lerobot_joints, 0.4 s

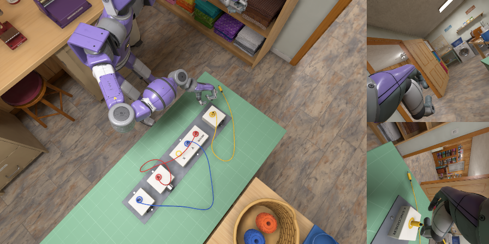R joints 113 51 -100 122 30 -61 23, 555 -150 118, 53 -41 -75, 61 79 0, 10, tips 18 29 106, 17 65 108, 6 43 73, -10 40 65. L joints 38 65 2 127 39 -60 37, 536 328 227, 53 0 -85, -85 0 -53, 10, tips 17 -29 106, 18 -65 108, 7 -44 74, -10 -40 66. Torso joints 446. Base. Camera 593 -582 1066, -12 29 -95, 93 36 -1
{"right_j1.pos": 113.1, "right_j2.pos": 51.5, "right_j3.pos": -100.1, "right_j4.pos": 121.9, "right_j5.pos": 30.3, "right_j6.pos": -60.9, "right_j7.pos": 23.2, "right_grip.pos": 11, "right_thumb_x.pos": 17.6, "right_thumb_y.pos": 28.9, "right_thumb_z.pos": 106.2, "right_index_x.pos": 17.4, "right_index_y.pos": 65.1, "right_index_z.pos": 107.9, "right_middle_x.pos": 6.0, "right_middle_y.pos": 43.3, "right_middle_z.pos": 72.5, "right_ring_x.pos": -10.0, "right_ring_y.pos": 40.1, "right_ring_z.pos": 64.7, "left_j1.pos": 38.2, "left_j2.pos": 64.5, "left_j3.pos": 1.9, "left_j4.pos": 126.7, "left_j5.pos": 39.0, "left_j6.pos": -60.1, "left_j7.pos": 37.2, "left_grip.pos": 10, "left_thumb_x.pos": 17.2, "left_thumb_y.pos": -29.4, "left_thumb_z.pos": 106.2, "left_index_x.pos": 18.0, "left_index_y.pos": -64.7, "left_index_z.pos": 107.6, "left_middle_x.pos": 6.6, "left_middle_y.pos": -43.8, "left_middle_z.pos": 74.4, "left_ring_x.pos": -9.8, "left_ring_y.pos": -40.1, "left_ring_z.pos": 66.0, "t1.pos": 445.6, "forward.pos": 0.0, "left.pos": 0.0, "turn_left.pos": 0.0}

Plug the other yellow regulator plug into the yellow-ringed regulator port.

{"right_j1.pos": 121.1, "right_j2.pos": 47.0, "right_j3.pos": -93.3, "right_j4.pos": 110.6, "right_j5.pos": 62.3, "right_j6.pos": -58.1, "right_j7.pos": 15.8, "right_grip.pos": 10, "right_thumb_x.pos": 17.6, "right_thumb_y.pos": 28.9, "right_thumb_z.pos": 106.0, "right_index_x.pos": 17.7, "right_index_y.pos": 64.6, "right_index_z.pos": 107.8, "right_middle_x.pos": 5.9, "right_middle_y.pos": 43.4, "right_middle_z.pos": 73.8, "right_ring_x.pos": -10.0, "right_ring_y.pos": 40.1, "right_ring_z.pos": 65.5, "left_j1.pos": 38.5, "left_j2.pos": 64.6, "left_j3.pos": 1.8, "left_j4.pos": 126.7, "left_j5.pos": 39.1, "left_j6.pos": -60.2, "left_j7.pos": 37.2, "left_grip.pos": 11, "left_thumb_x.pos": 17.1, "left_thumb_y.pos": -28.7, "left_thumb_z.pos": 105.8, "left_index_x.pos": 17.9, "left_index_y.pos": -65.2, "left_index_z.pos": 107.4, "left_middle_x.pos": 6.6, "left_middle_y.pos": -43.9, "left_middle_z.pos": 73.6, "left_ring_x.pos": -9.8, "left_ring_y.pos": -40.1, "left_ring_z.pos": 66.1, "t1.pos": 445.2, "forward.pos": 0.0, "left.pos": 0.1, "turn_left.pos": 0.0}
